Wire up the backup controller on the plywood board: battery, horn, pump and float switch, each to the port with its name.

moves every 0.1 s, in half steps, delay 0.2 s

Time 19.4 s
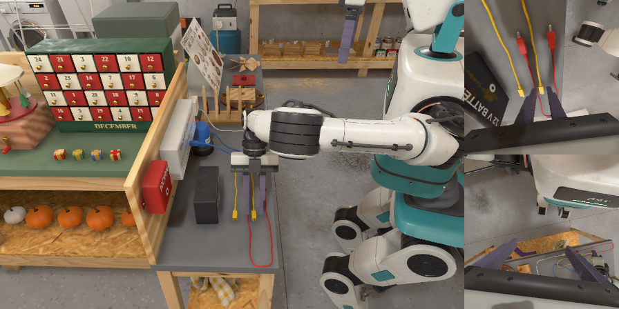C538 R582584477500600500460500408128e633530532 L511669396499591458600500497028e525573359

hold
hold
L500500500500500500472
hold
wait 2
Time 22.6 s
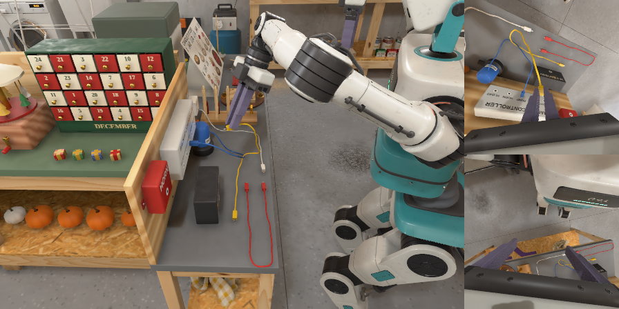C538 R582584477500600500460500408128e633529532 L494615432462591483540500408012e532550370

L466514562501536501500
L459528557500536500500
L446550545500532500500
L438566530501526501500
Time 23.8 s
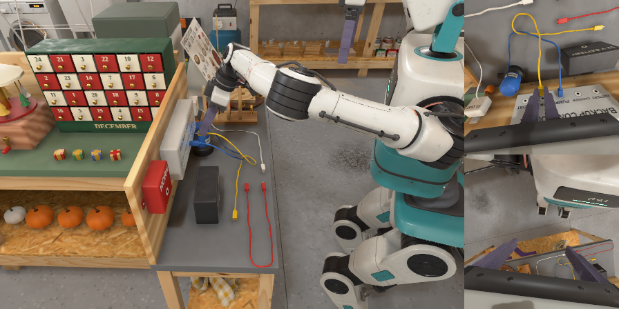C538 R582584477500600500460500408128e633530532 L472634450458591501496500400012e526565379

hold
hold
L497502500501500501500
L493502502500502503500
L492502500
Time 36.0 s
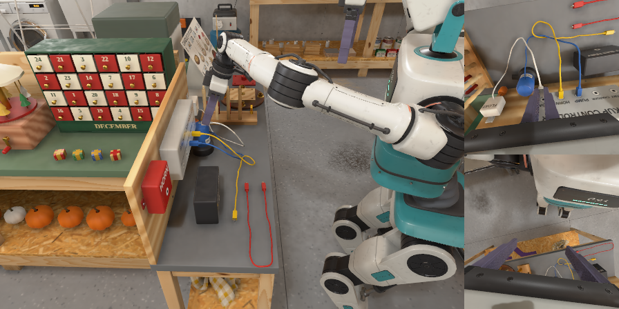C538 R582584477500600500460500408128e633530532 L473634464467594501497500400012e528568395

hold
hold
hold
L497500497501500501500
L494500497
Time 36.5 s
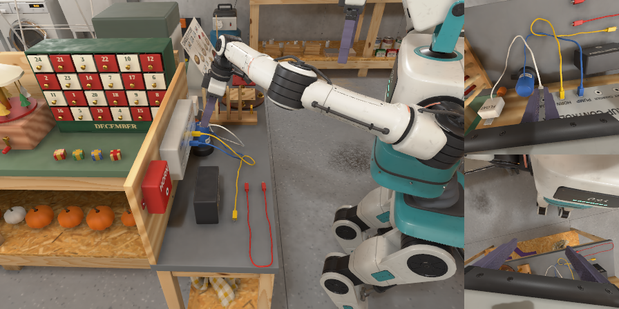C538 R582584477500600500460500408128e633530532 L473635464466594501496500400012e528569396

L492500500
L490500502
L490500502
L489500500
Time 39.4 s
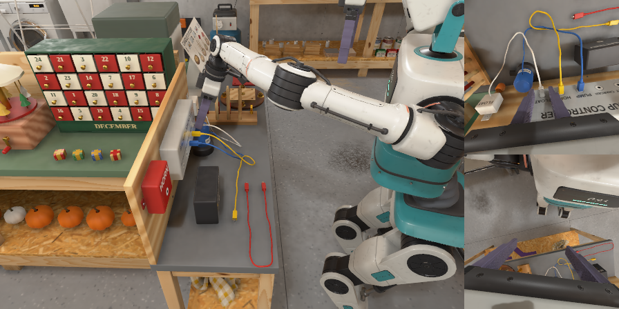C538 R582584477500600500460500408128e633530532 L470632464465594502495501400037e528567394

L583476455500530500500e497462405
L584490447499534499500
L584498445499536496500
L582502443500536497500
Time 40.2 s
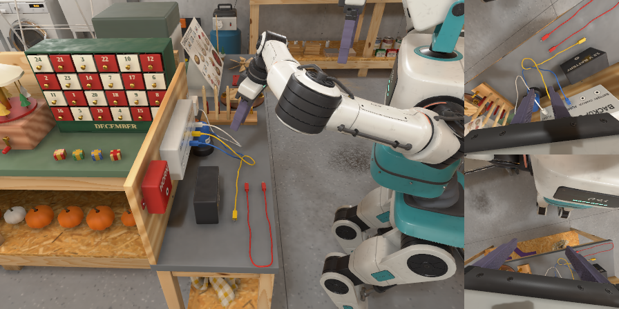C538 R582584477500600500460500408128e633530532 L505625443469593518450500413037e530560354

L575516448500536497500e523518427
L564528451500536497500
L542556462497534497500
L518580476497532497500
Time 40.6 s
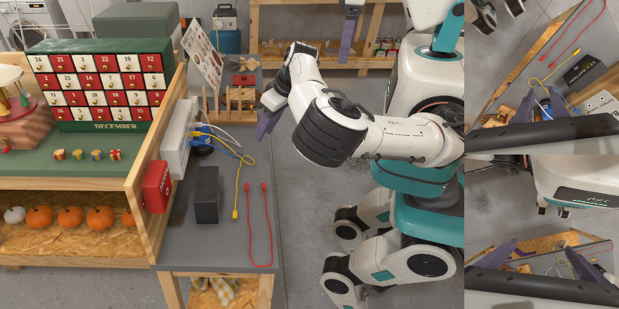C538 R582584477500600500460500408128e633529532 L522627431475593526429500430037e535564337

L494594489499526499500
L479596496500520500500
L477580500500514500500e493532502
L482560502500510500500e494518503
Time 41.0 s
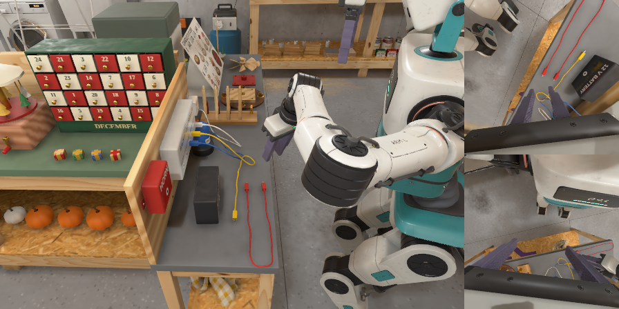C538 R582584477500600500460500408128e633529532 L524645427482594529415500447037e535575332

L487538502500508500500
L494524500500506500500
L496514499
L497506500
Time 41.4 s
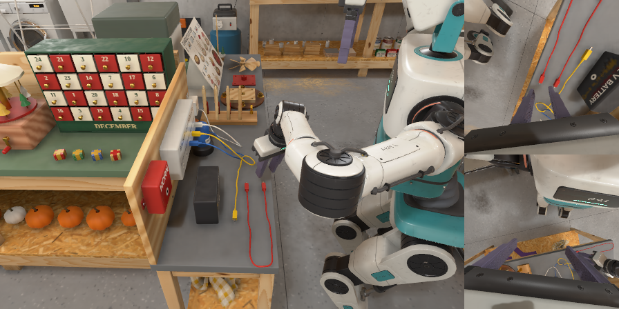C538 R582584477500600500460500408128e633530532 L521657427485594531411501454037e534578333

hold
hold
L500500500
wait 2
L500512500
L501526501
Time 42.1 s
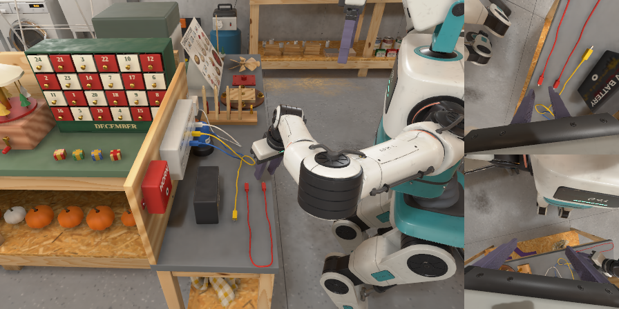C538 R582584477500600500460500408128e633529532 L520659427485594531411501455037e534579333

L501540501
L500548500
L500540500
L500526500
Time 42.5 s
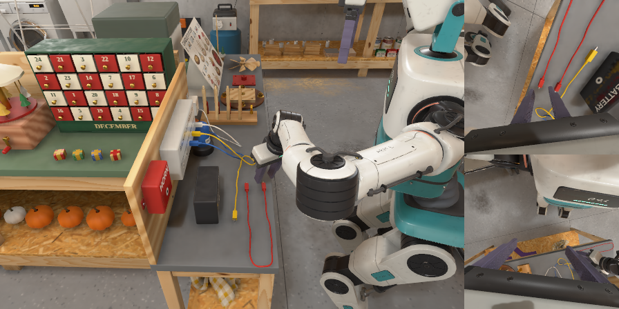C538 R582584477500600500460500408128e633529532 L521665427485594531411501455037e532582334

L500516500
L500510500
L500506500
hold
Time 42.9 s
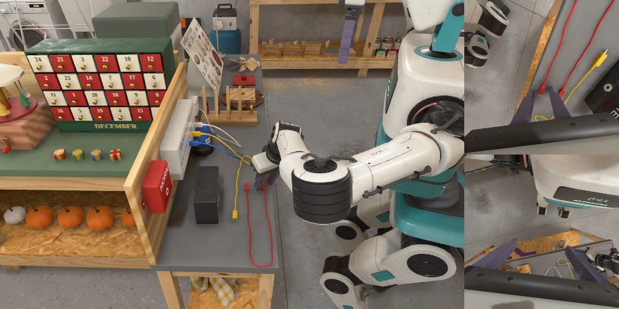C538 R582584477500600500460500408128e633529532 L520671427485594531411501455037e532584335

L500502500
L500500500499500501463
hold
hold
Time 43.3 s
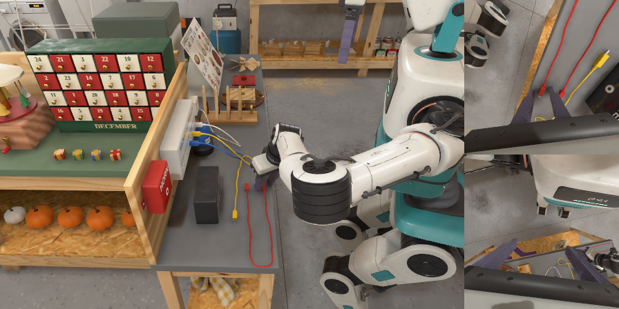C538 R582584477500600500460500408128e633529532 L520672427485594531411500455037e532584335

hold
hold
hold
hold
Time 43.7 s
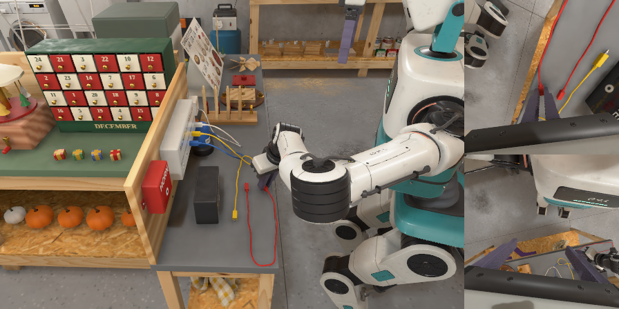C538 R582584477500600500460500408128e633529532 L520671427484594530411500455012e532584335

hold
L497476497500492500500
L494450494500482500500
L493430490500474500500e508466491
L490422487500468500500
L486426483500466500500
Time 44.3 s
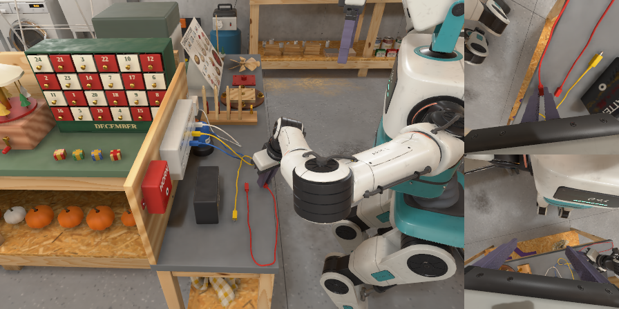C538 R582584477500600500460500408128e632529532 L520666426482594529414500449012e532582334

L483436481500464500500
L478446479500464500500
L477454478500466500500
L475462476499464499500
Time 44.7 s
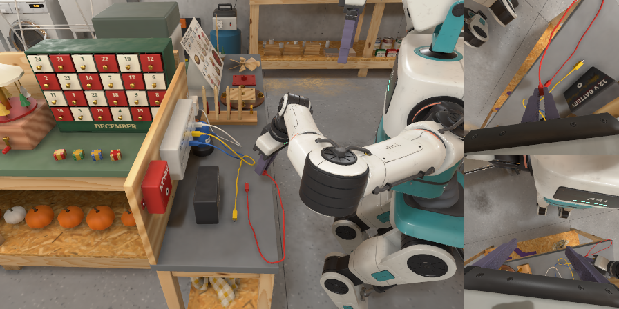C538 R582584477500600500460500408128e633530532 L516648422474594523433500426012e535574332

L474468475500464500500
L473476474500466500500
L471482472500464500500e503486500
L471494472500464500500
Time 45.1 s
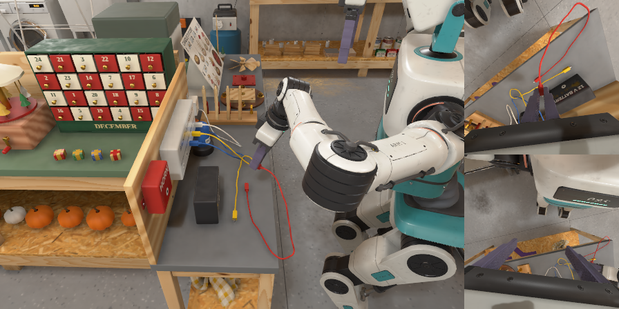C538 R582584477500600500460500408128e633530532 L511640417469594516455500411012e536572331

L471508475500466500500
L471536478497466500500
L473560482499468501500
L477584489500476500500
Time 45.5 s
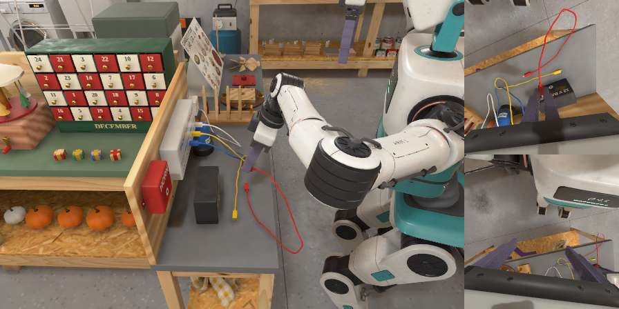C538 R582584477500600500460500408128e632529532 L504641411467594507481500402012e535572333

L480592498501486501500
L480580500501492501500e488522516
L479556499501494501500e490518516
L480532500e493512513
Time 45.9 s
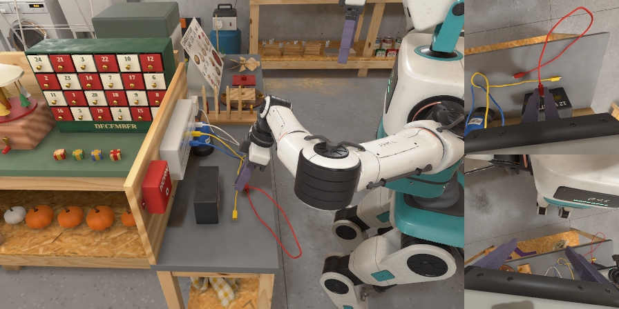C538 R582584477500600500460500408128e633530532 L499659409466594501497500400012e532578337

L483518500e497506503
L489506500500500500500
L494502500
L497502500
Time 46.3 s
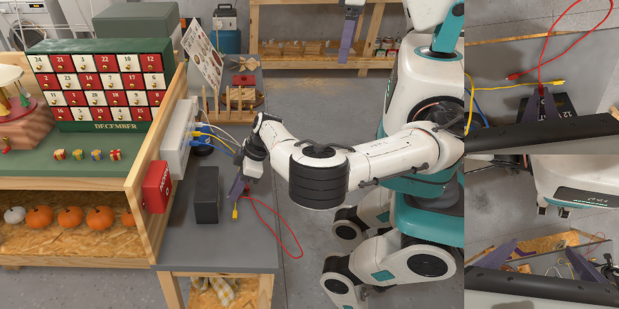C538 R582584477500600500460500408128e633529532 L495666409466594500499500400012e531580338

hold
hold
L493496499500500497500
L484494499501500496500
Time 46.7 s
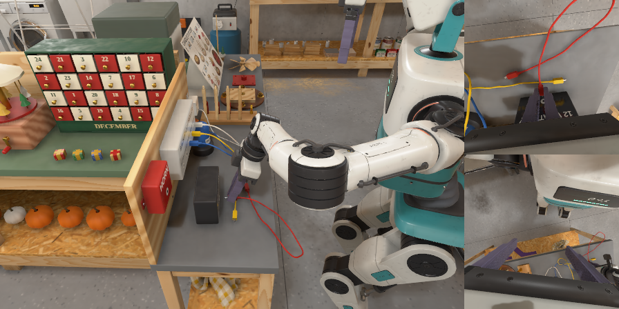C538 R582584477500600500460500408128e632529532 L494666409466594500499500400012e530580338

L483496498500500497500
L487500499
L489500500
L490500502
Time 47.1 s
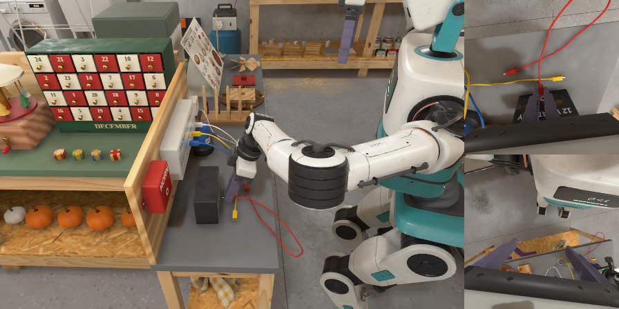C538 R582584477500600500460500408128e632529532 L492665408468595500499500400012e530580339

L492500500
L492500500
hold
hold
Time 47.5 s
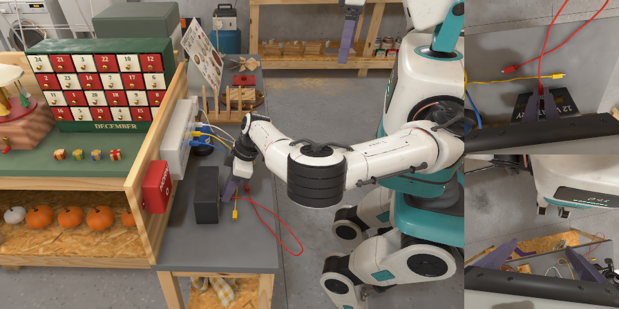C538 R582584477500600500460500408128e633529532 L490665409468595500499500400012e530580339

hold
L486498500
L480498500
L477498500
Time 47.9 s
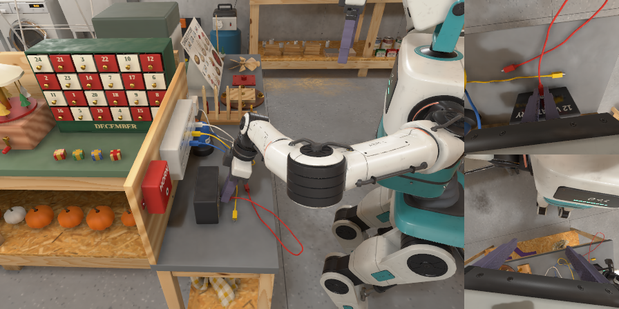C538 R582584477500600500460500408128e633529532 L490665409468595500499500400012e530580339

L477498500
L477498500
hold
hold
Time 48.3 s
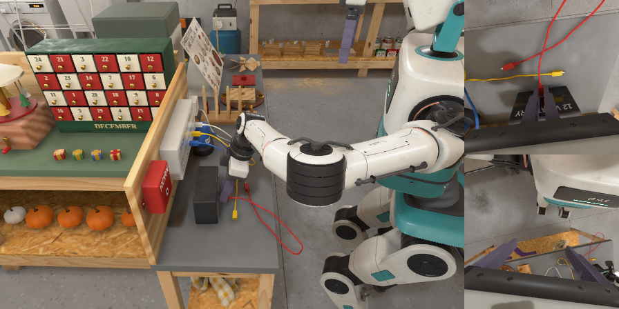C538 R583584477500600500460500408128e633529532 L487665409469595500499500400012e530580340

L484498499
L480498500
hold
hold
hold
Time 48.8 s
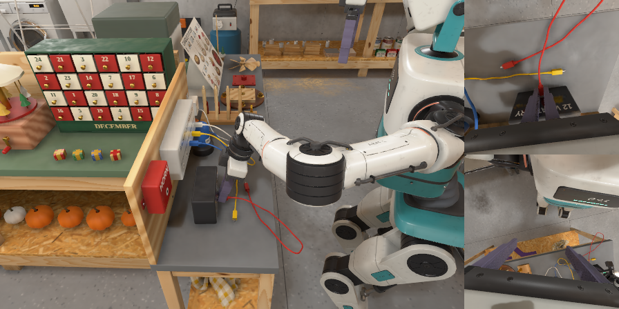C538 R583584477500600500460500408128e633529532 L487665409470595500500500400012e530580340

hold
L480498500
L476498499
hold
L483498500
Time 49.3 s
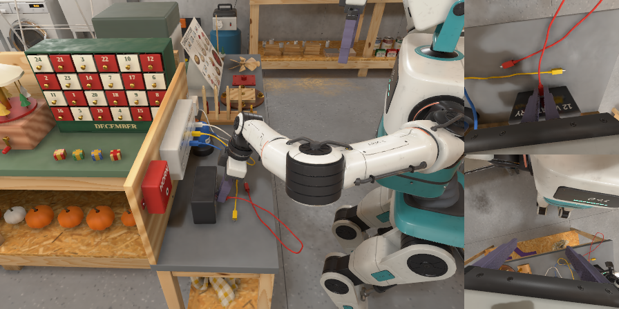C538 R583584477500600500460500408128e633529532 L487665409470595500499500400012e529580340

hold
hold
L483498500
L480498500
hold
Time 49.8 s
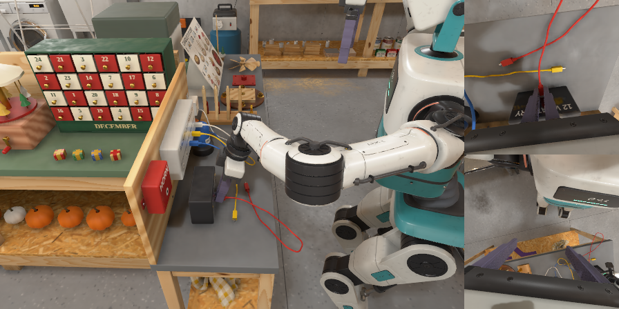C538 R583584477500600500460500408128e632529532 L486665409469595500499500400012e529580340

hold
hold
hold
L479498499
L476498499
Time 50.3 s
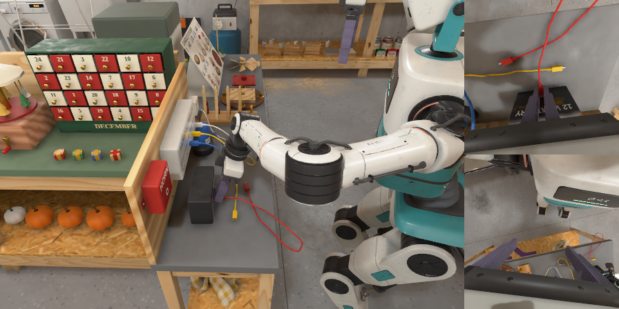C538 R583584477500600500460500408128e633529532 L485665409469595500499500400012e529580341

hold
hold
hold
hold
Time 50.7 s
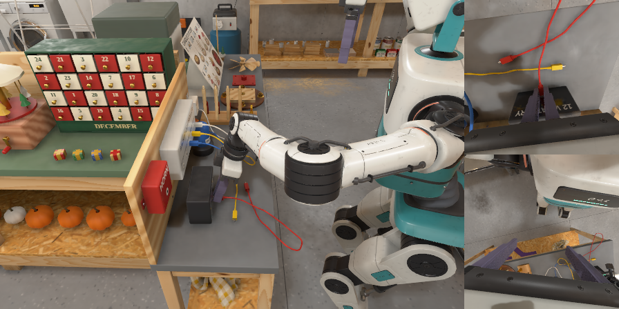C538 R583584477500600500460500408128e632529532 L484665409470595500499500400012e529580341

L479498499
L476498499
hold
hold
hold
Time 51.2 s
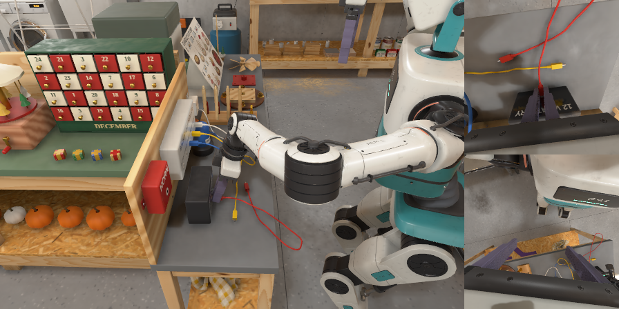C538 R583584477500600500460500408128e633529532 L483665409469595500499500400012e529580341

L493498499
L497498500
L503498500
L506498500
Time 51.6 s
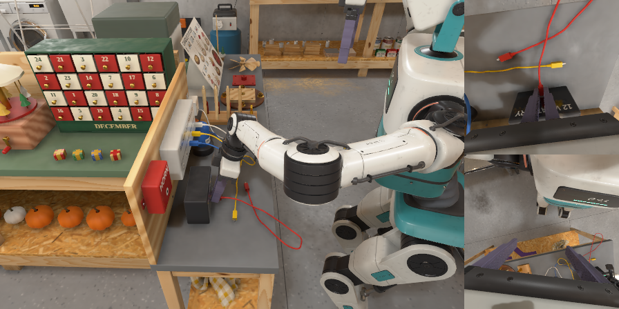C538 R582584477500600500460500408128e632529532 L482665409468595500499500400012e529580341

hold
hold
L500498500500500500500
hold
hold
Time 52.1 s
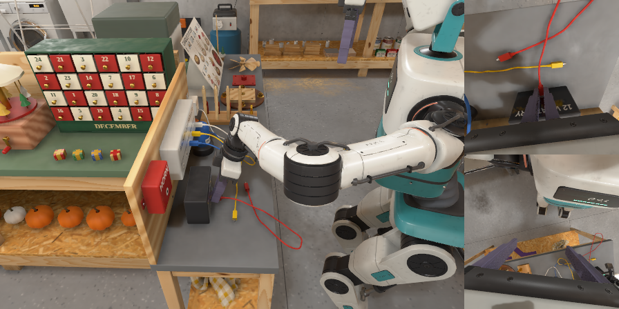C538 R582584477500600500460500408128e632529532 L482666409467594500499500400012e529580341

hold
L501498499500500500510
L501498499500500500507
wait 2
L501500501
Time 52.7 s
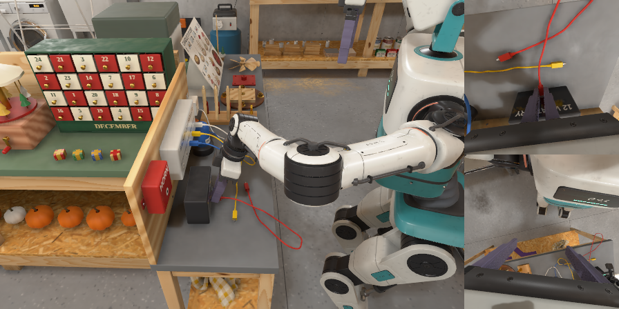C538 R582584477500600500460500408128e632529532 L482665409467595500499500400016e529580341

hold
L503502500
L507502498
L510500498
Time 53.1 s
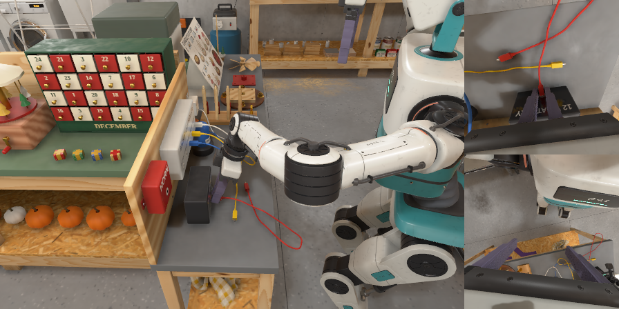C538 R582584477500600500460500408128e632529532 L483665409467594500499500400019e529580341

hold
hold
L500500500501500499481
hold
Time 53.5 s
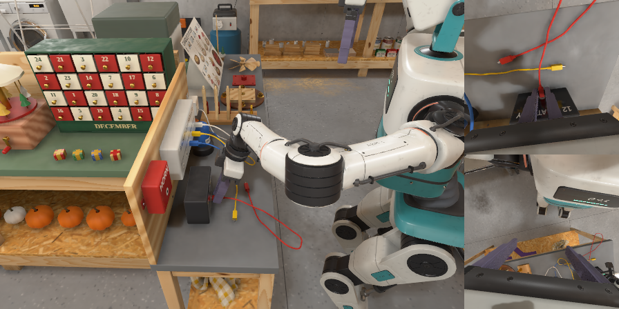C538 R582584477500600500460500408128e632529532 L484665409467594500499500400019e530580340

hold
hold
hold
hold
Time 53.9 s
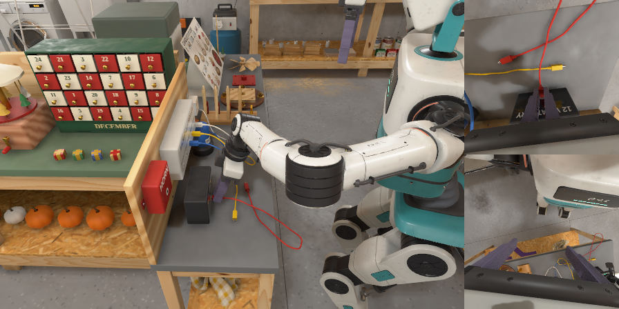C538 R582584477500600500460500408128e632529532 L484665409468595501499501400012e530580340

L499500499
L496500499
L493500499
L489502500
L486502500
L484502499
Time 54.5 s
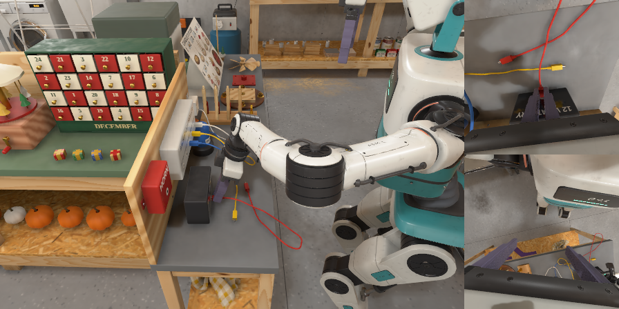C538 R583584477500600500460500408128e633529532 L484665409469595501499501400012e530580340

hold
hold
L494502500
L499502499
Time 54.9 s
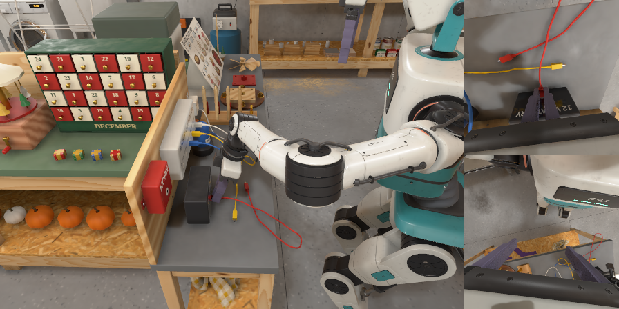C538 R583584477500600500460500408128e633529532 L483665409469595501499501400012e529581340

L501502499499500501500
L504500499
L506500500
hold
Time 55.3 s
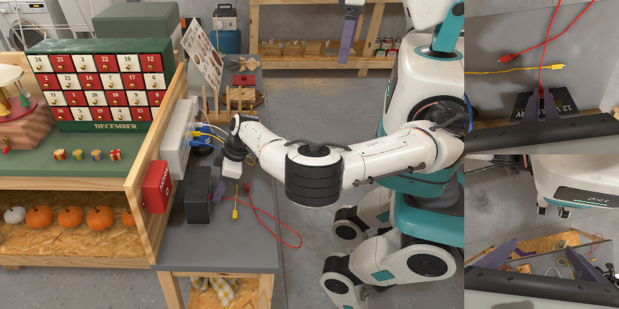C538 R582584477500600500460500408128e632529532 L483665409468595501499500400012e529581340

hold
L501500499
L499500499499500499516
hold
hold
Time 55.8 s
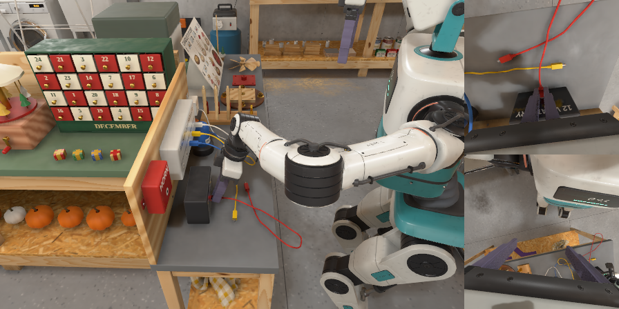C538 R582584477500600500460500408128e633529532 L483665409468595500499500400012e529581340

hold
hold
hold
L503496503
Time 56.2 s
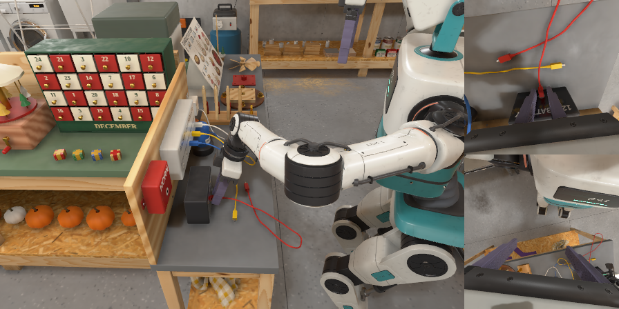C538 R582584477500600500460500408128e632529532 L483665408468595500499500400028e529581340

L514480500
L525458499
L534432499501496501500
L538416498500494500500
L531410497499488499500
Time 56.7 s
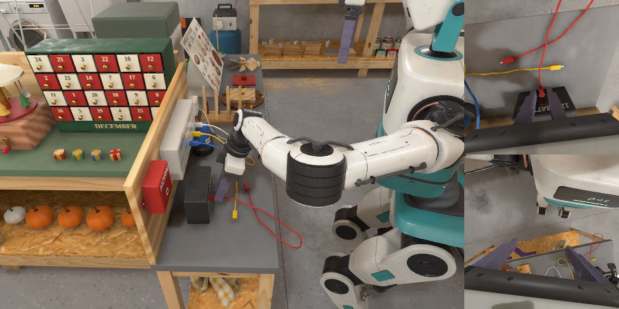C538 R582584477500600500460500408128e632529532 L487659408468595500499500400028e531577338

L521416495499480499500e507460501
L514440494500472500500
L510468490500468500500
L505486489499466499500
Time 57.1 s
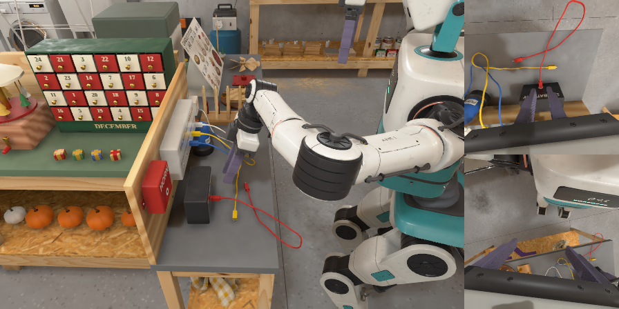C538 R582584477500600500460500408128e632529532 L493640408467594497511500401028e533570337

L501494490499464499500
L501498490500464500500
L504502490500464500500
L504504490500464500500
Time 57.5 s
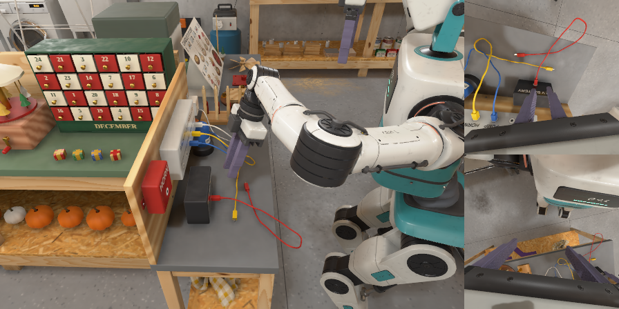C538 R582584477500600500460500408128e632529532 L494637405470595488537500407028e531568341

L503504491500466500500
L501506490499466501500
L503508489499464501500
L504510490500464500500e496496513
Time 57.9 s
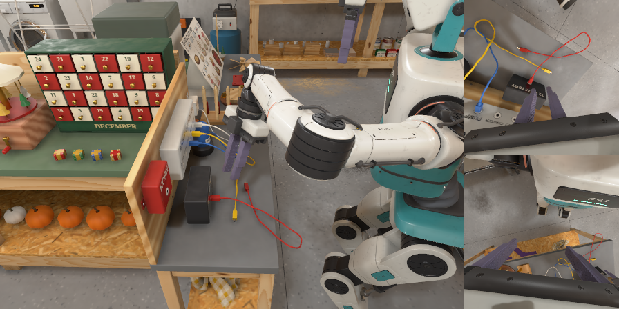C538 R582584477500600500460500408128e632529532 L495638404473595481558500419028e530568343

L503510491500466500500
L503510491500466500500
L504512490500464500500
L501514490500464500500
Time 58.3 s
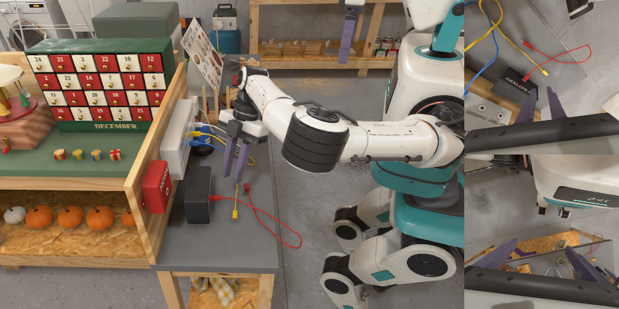C538 R582584477500600500460500408128e632529532 L495640401479594474578500437028e529568347

L503516491499466499500
L505518491497466500500
L504522493499466501500
L504532493500464500500
